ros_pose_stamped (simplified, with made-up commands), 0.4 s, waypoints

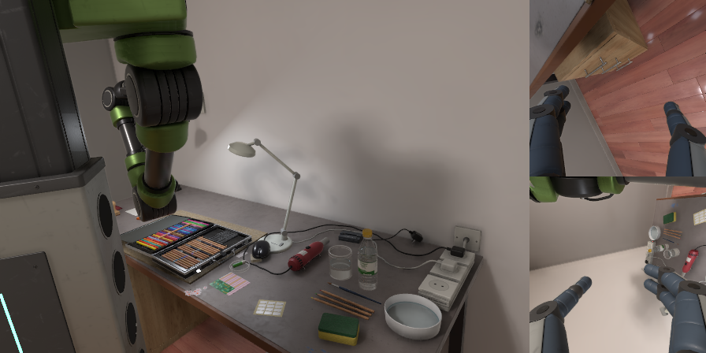R 358 -235 1234, -62 -73 -30, 24 20 -95, 73, tips 0 -46 146, 12 44 147, -12 44 147. L 689 274 690, 48 0 -88, -88 0 -48, 126, tips 0 75 145, 12 -74 147, -12 -74 147. Camera -607 -263 1252, 94 -19 -28, -22 -97 -9
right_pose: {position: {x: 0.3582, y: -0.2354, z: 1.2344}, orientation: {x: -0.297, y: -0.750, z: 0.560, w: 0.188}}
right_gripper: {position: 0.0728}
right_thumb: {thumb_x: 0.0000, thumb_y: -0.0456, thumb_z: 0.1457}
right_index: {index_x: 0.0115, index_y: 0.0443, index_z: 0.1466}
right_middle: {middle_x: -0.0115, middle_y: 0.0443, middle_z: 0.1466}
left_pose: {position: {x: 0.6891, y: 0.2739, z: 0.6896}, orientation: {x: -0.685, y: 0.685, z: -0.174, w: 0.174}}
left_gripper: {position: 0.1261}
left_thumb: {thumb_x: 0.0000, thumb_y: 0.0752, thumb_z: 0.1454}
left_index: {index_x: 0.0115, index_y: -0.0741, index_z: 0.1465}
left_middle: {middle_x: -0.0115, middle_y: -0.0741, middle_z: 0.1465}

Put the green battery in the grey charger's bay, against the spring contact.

right_pose: {position: {x: 0.4448, y: -0.2479, z: 1.1558}, orientation: {x: -0.005, y: -0.568, z: 0.809, w: 0.153}}
right_gripper: {position: 0.0349}
right_thumb: {thumb_x: 0.0000, thumb_y: -0.0250, thumb_z: 0.1457}
right_index: {index_x: 0.0115, index_y: 0.0240, index_z: 0.1467}
right_middle: {middle_x: -0.0115, middle_y: 0.0240, middle_z: 0.1467}
left_pose: {position: {x: 0.6891, y: 0.2739, z: 0.6898}, orientation: {x: -0.685, y: 0.685, z: -0.174, w: 0.175}}
